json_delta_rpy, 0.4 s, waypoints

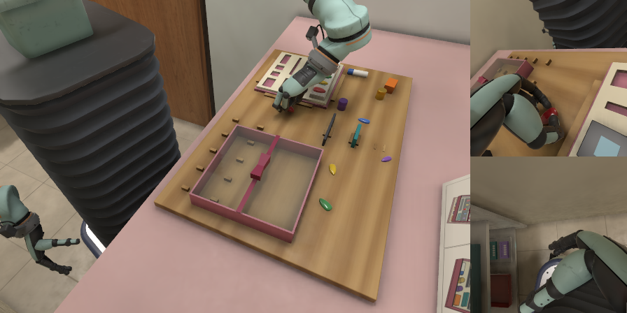R 136 -236 552, 67 57 -47, -5 -60 -80, 81, tips 13 -10 103, 18 89 104, 3 90 105. L 374 295 823, -18 5 -98, 18 98 2, 7, tips 14 -25 91, 15 -50 92, 6 -38 53. Base. Camera 661 -176 1255, -47 48 -74, 74 68 -2

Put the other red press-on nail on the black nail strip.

{"right": {"position": {"x": 0.0, "y": 0.0, "z": -0.1}, "rotation": {"roll": 0.1, "pitch": 0.0, "yaw": 0.0}, "thumb": {"thumb_x": -0.1, "thumb_y": 0.1, "thumb_z": 0.0}, "index": {"index_x": 0.1, "index_y": -0.1, "index_z": 0.0}, "middle": {"middle_x": 0.0, "middle_y": -0.1, "middle_z": 0.0}}, "left": {"position": {"x": -2.9, "y": 8.3, "z": 9.9}, "rotation": {"roll": -0.1, "pitch": 0.0, "yaw": 1.1}, "grip": 0.00, "thumb": {"thumb_x": 0.6, "thumb_y": -9.1, "thumb_z": -3.9}, "index": {"index_x": 1.3, "index_y": 8.5, "index_z": -4.4}, "middle": {"middle_x": 0.0, "middle_y": 0.0, "middle_z": -0.1}}}
